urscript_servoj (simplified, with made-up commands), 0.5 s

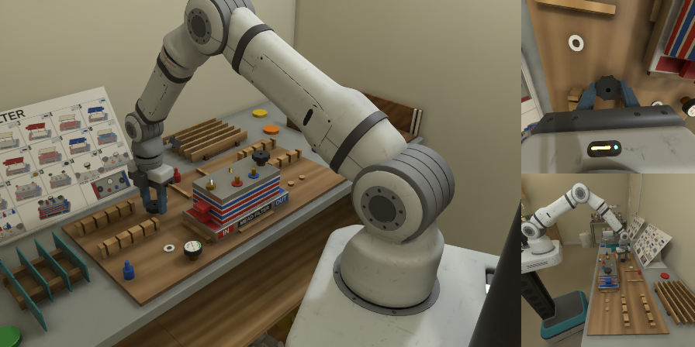R joints 20 58 84 0 38 81, 642 -212 49, 0 0 -100, -98 19 0, 44. Torso joints 589. Base. Camera 55 580 703, 31 -81 -50, -93 -36 1
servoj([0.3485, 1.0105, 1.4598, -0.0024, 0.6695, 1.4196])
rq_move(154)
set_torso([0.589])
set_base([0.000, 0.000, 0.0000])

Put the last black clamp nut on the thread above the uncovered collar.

servoj([0.4043, 0.8420, 1.5513, -0.0111, 0.7466, 1.0422])
rq_move(177)
